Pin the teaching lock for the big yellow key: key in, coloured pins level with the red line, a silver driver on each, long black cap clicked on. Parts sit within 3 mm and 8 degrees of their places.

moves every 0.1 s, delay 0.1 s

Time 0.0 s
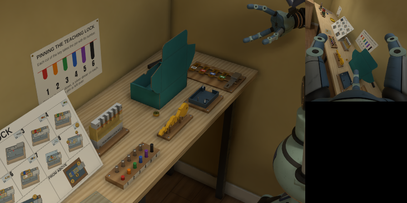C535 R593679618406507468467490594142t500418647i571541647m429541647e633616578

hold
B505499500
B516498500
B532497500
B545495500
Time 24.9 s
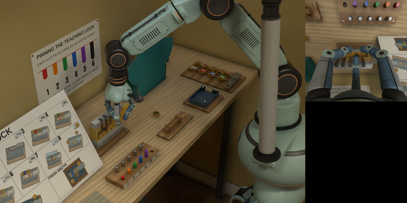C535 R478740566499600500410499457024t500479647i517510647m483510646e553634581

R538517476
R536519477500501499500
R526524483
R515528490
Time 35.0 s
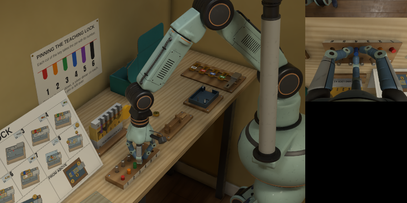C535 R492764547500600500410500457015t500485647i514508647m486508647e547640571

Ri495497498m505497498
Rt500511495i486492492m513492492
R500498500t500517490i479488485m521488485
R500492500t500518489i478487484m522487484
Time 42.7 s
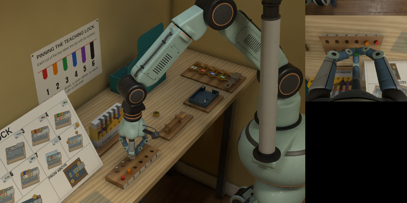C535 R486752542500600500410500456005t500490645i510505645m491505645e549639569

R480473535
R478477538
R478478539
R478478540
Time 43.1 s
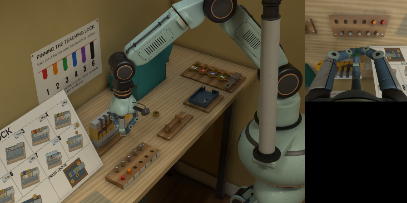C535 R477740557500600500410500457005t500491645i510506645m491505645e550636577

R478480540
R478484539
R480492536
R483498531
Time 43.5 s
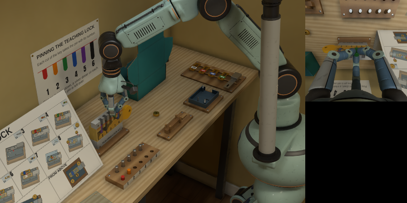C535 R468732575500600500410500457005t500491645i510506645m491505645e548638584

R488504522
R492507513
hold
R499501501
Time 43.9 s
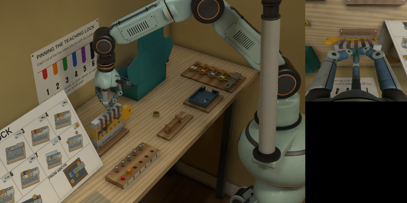C535 R463734583500600500410500457005t500491645i510506645m491505645e544642588

hold
R500500500
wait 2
R500503500500500501500
R500507500
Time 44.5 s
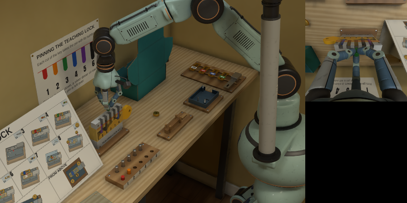C535 R463735583499600500410500457005t500491645i510506645m491505645e544642588

R501509500
R500509500t500517490i476488483m523487483
R500508500t500506497i491495495m509495495
R500508500t500499500i501500500m499500500
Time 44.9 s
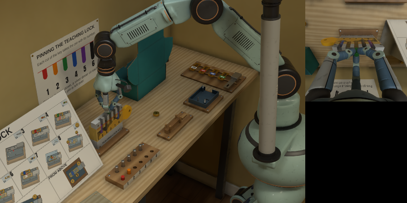C535 R463738583499600500410499457005t500490645i510506645m491505645e544642588

R500505500t500497500i503501500m497502500
R500502500t500495500i504502500m496502500
Rt500492500i506504500m494504500
Rt500491501i506504501
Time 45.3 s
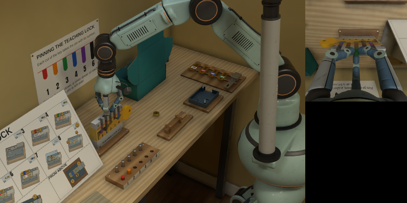C535 R463740583499600500410499457013t500486645i513507646m487507645e543643588

Rt500491501i504503501m496502501
Rt500493501m498501501
Rt500495501
Rt500501500i498499499m502499499
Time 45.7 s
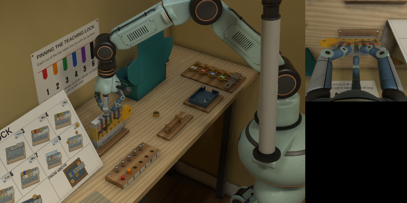C535 R463740583499600500410499457026t500477646i517510646m483510646e543643588

R501500500t500508498i491495496m510494496
R502495496t500515495i483490491m517490491
R503491488t500516493i481489489m519489489
R506494476t500495503i508505504m492505504
R509500464t500490505i512508506m488508506
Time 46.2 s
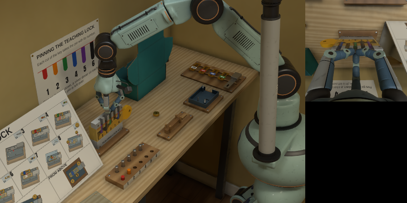C535 R464738581499600500410499456000t500490642i506502640m494502641e544642587

R508503469
R503502486
R501501498499500500500t500499500
hold
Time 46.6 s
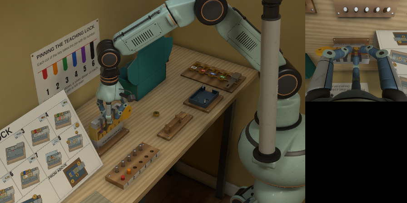C535 R467738569499600501410499457023t500480647i517510646m483510646e545641582

hold
hold
R502501492
R504502483
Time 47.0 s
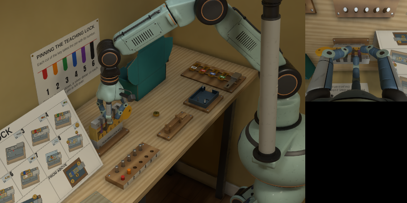C535 R467738570499600500410499457024t500480647i518510646m482510647e546641582

R507503472
R509505464
R511507457
R512508454500500499500
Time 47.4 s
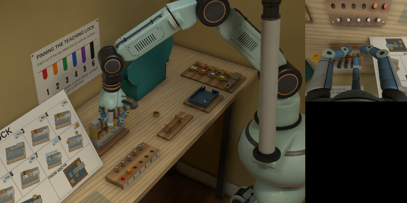C535 R470740558499600500410499457024t500480647i518510646m482510647e546640577

R512509452
R512511453
R511518456
R510524462
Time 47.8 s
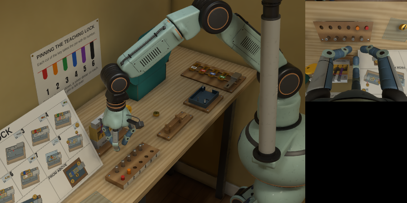C535 R475744538500600501410500457024t500480647i518510646m482510647e546642568

R507530474
R503532487
R501530496
R500525500
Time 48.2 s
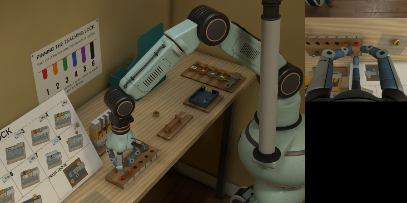C535 R478756526500600500410500457024t500480647i518510646m482510647e542648560

R500521501500500500500t500505498i494497498m506497497
R500516500t500502500i498499500m502499500
R500508500t500506498i493496497m508496497
Rt500510495i487493493m513492493
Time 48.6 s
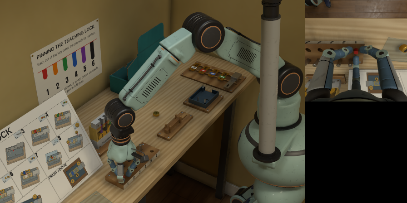C535 R478766526500600500410500457018t500483646i515509645m485508645e539653559

Rt500499501i501501501m498501501
Rt500495502i505503503
R500500500t500494503i507504504m492504504
Ri504502502m496502502
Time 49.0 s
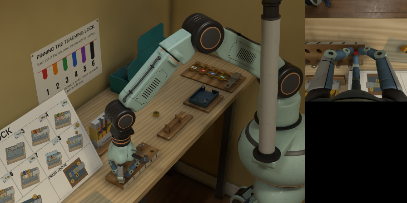C535 R478766526500600500410500457014t500484646i513508645m487507645e539653559

Rt500499501m499501501
hold
hold
Rt500499500
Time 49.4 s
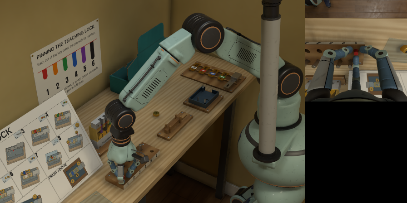C535 R478766526500600500410500457021t500481647i516509646m484509647e539653559

Ri500500499
Ri500500499
R499501501i499500500
R498502502t500505500i497498501m505497500
R498503502
Rt500505500i496497500m504497500
Rt500505500i495497500m504497500
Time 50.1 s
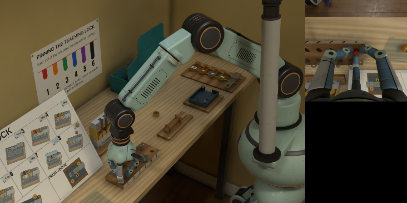C535 R477766526500600500410500457015t500484647i515508647m487508647e539653559

R500504500500500499500t500504500i495498500
Rt500510495i487493493m513493493
R500503501t500518489i477487483m524487483
R500496501t500521486i474485479m526485479
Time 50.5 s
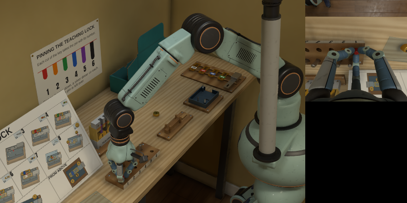C535 R477766526500600500410500457007t500488646i511506647m491505646e539653559

R500485501t500518489i477487483m523487483
R500472502i477487483m523487483
R499465506t500518488i476486481m524487481
R496467520
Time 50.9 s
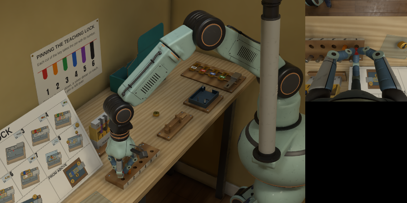C535 R477760527500600500410500457005t500489645i510506646m491505646e541650560

R494473535
R492478544t500520487i474484479m526486479
R491481546500500500500t500522486i471483476m528485476
R491483546t500523485i471483475m529484475
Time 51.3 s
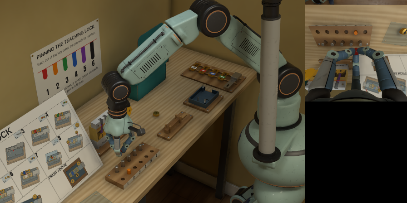C535 R475747540500600500410500457005t500489645i510506646m492504645e545643569

R492483546
R492482547
R491482547
R491485547
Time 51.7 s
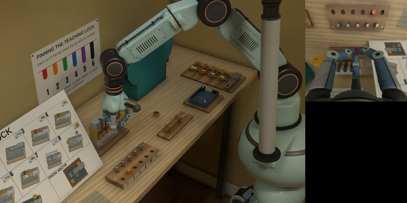C535 R471739560500600500410500457005t500489645i510506646m492504645e547639579

R491487547
R492493543
R494499535
R495504524
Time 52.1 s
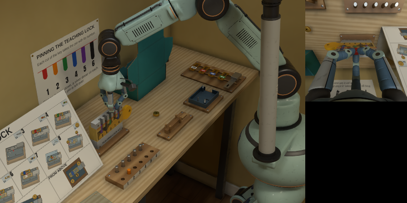C535 R468734583500600499410500457005t500489645i510506646m492504645e547639588

R497507515
R499505507
Ri470482474m529485475
hold
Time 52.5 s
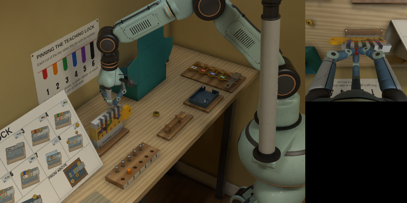C535 R467736588501600500410500457005t500489645i510506646m492504645e546640590

hold
hold
R500501500501500502500
R500502499502500504500
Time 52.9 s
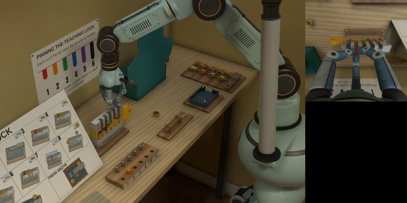C535 R466736588500600500410500457005t500489645i510505646m492504645e546640590

R501503499502500504500
R501503499501500504500t500518490i476486482m523488483
R500506500t500506497i491495495m509496495
R500509500t500499500i501500500m499500500
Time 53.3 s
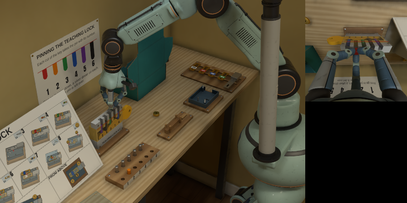C535 R467737588494600502410496457005t500489645i510506646m492504645e548638589

R500507500t500497500i503501500m497502500
Rt500495500i504502500m496502500
Rt500492500i506504500m492505500
hold
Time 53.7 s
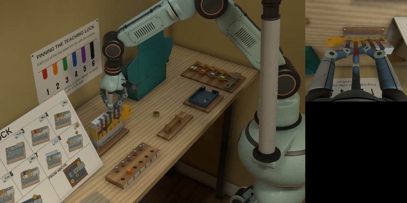C535 R467740588494600502410496457013t500485646i514507646m489506645e548639589

Rt500496501m495503501
Ri501501500
hold
Rt500499501
R501500500
R504496497
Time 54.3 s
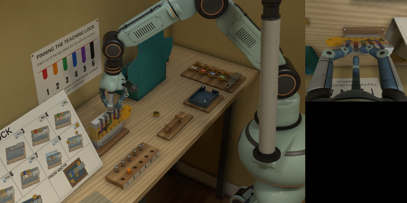C535 R467739588494600502410496457024t500480646i518510646m482510646e548639589

R509492492t500498501
R516494484500495500500t500499500
R522501477500489499500t500500499
R524506475500485498500t500501499
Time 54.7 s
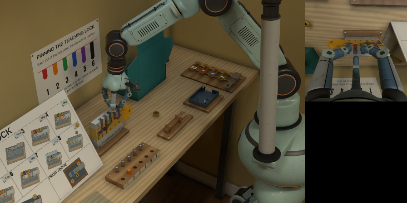C535 R472737583494600502412496452025t500479647i518510646m482510646e552634587

R523509477500483498500t500501500
R521511478500482498500
R521513479500482497500
R521516479499482497500
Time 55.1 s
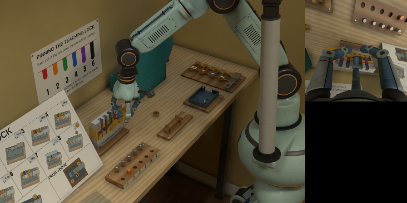C535 R482742573497600501428498431024t500480647i518510646m482510646e555632584

R521520478499483498500
R518527482500489499500
R513532487500495499500
R506531494
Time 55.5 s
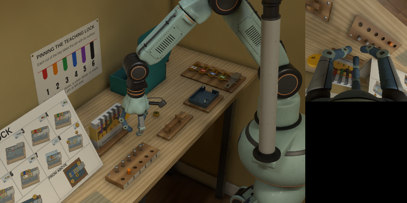C535 R489750565499600501443500418024t500480647i518510646m482510646e555633581

R501525499t500501500
R500521500t500505498i495497498m506497498
R500516500t500502500i498499500m502499500
R500509500t500506498i493496497m507496497
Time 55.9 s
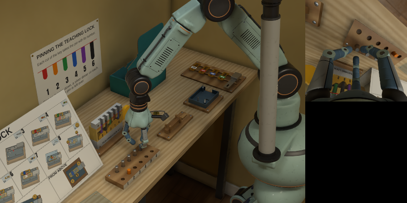C535 R491762563500600500444500417023t500481646i517510646m483510646e549637580

Rt500499501i502501501m499501501
Ri501501501
Rt500497501
Rm498501501
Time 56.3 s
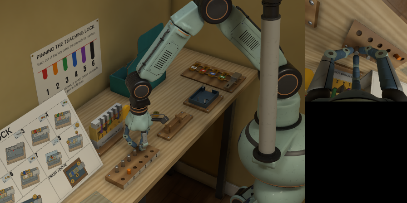C535 R491764563499600500444500417017t500483646i515509645m486508646e548638579

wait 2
R501500499t500505500i496498500m504497500
R502501499
R502501499500500499500t500505500i496498500m505497500
Rt500505500i496498500m505497500
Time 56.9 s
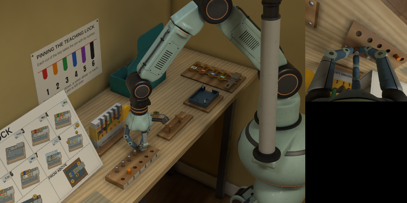C535 R491764563499600500444500417015t500485647i514508646m486507647e548638579

Ri496498500
R500498500t500505498i494496497m507496496
R500492500t500513492i482489488m518490487
R500484500t500519487i475485480m525486480
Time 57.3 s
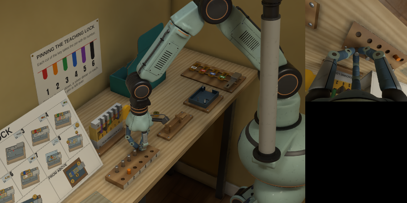C535 R492764563500600500444500417009t500488647i511507647m490506647e548638579

R499473500t500516490i479488485m521489485
R495464501t500517490i478487484m521489485
R484461505t500520488i475485480m525487481
R473463508t500521487i473484478m526486479
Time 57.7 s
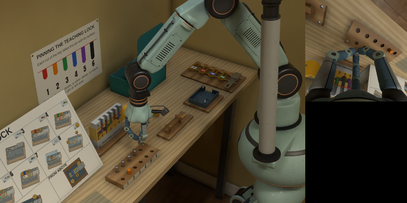C535 R490751563500600500444500417005t500490645i510506646m491504645e554633581

R466467510
R462470511
R460473511
R460477511
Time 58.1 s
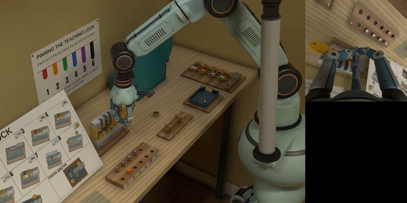C535 R477738567500600500443500417005t500490645i510506646m491504645e552635582

R462487511
R466497510
R476504507500500501500
R486507504
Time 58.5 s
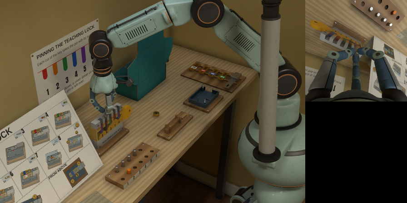C535 R461731572501600500443501417005t500490645i510506646m491504645e542644583

R494505502
hold
hold
hold
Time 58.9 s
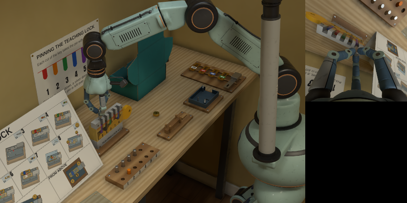C535 R457733573500600500443500418005t500490645i510506646m491504645e539648583

Rt500521486i473483477
hold
hold
R499503500m527486478
R499507500t500522486i472482476m528486478
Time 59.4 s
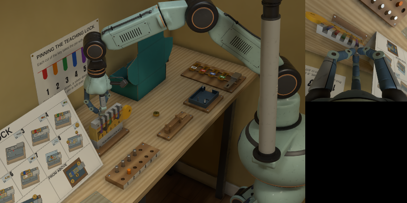C535 R457733573500600500443500418005t500490645i510506645m491504645e539647583

R499510500i472482475m528486477
R500511500t500517490i478485483m522489484
R500511500t500506497i492495496m508496496
R500510500t500499500i501501500m499500500
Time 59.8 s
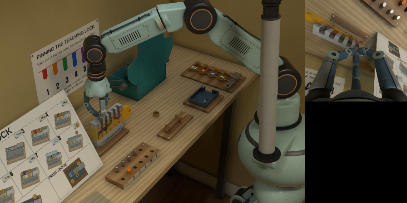C535 R456737573500600500443500418005t500490645i510506646m491505645e538649583

R500506500t500497500i502502500m497501500
Rt500495500i504502500m496502500
Rt500492500i506503500m493505500
Rt500492501i507504501m493505501
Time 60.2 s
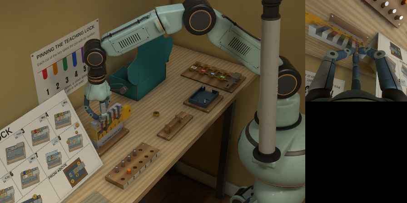C535 R456740573500600500443500418011t500486646i512508646m489506646e538649583

Rt500495501i507504501m495504501
Ri504502501
Ri500499500m498502501
hold
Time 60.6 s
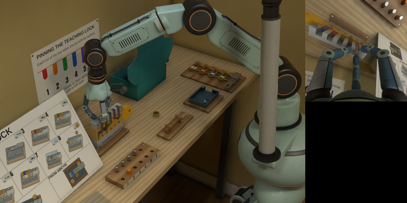C535 R456740573500600500443500418025t500479647i519511647m483510646e538649583

R500499500i498499500m497502501
R501492499
R505485497m499500500
R518488490
R531497482m501499500
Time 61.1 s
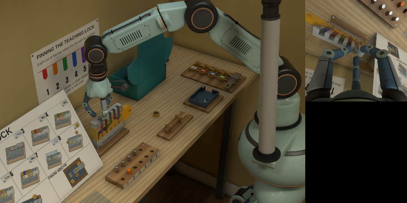C535 R458736572500600500443500418026t500479647i518510647m481511647e539648583

R540508477
R542518475
R541525476
R538528479
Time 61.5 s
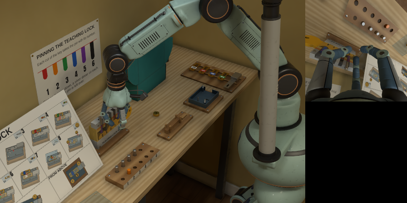C535 R475741562499600500443500418025t500479647i518510647m482510647e549638580

R529531484
R519534489
R509533495
R502528499t500501500i499499500m501499500
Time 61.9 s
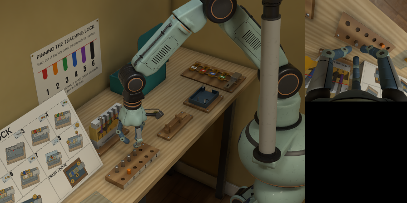C535 R487757555500600500443500418025t500479647i518510647m482510647e549638576

R500522500t500506498i493496497m507496497
R500517500t500501500i499499500m501499500
R500510500t500507497i492495496m509495496
Rt500499501i501501501m499501501
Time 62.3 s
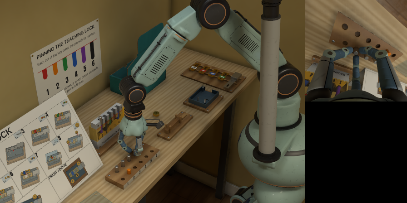C535 R487764555500600500444500417017t500482646i514508645m486508646e545641575

Ri502501501m498501501
hold
hold
R500500501t500505500i497498500m503498500
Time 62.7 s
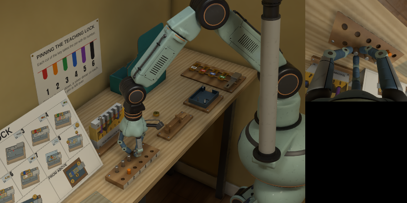C535 R487764555500600500444500417019t500482646i515509646m485509646e545641575

Rt500505500i496498500m504498500
R500500501t500505500
Rt500505500i496498500m504498500
Ri496498500m504498500
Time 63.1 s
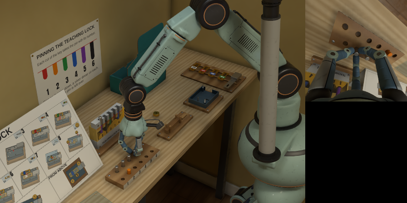C535 R487764556500600500444500417011t500487647i512507646m488507646e545641575

R500498500t500509495i489493493m511493493
R500492500t500518489i477487483m522487483
R500483500t500521486i474485479m526485479
R499471501t500519488i476486482m524487482
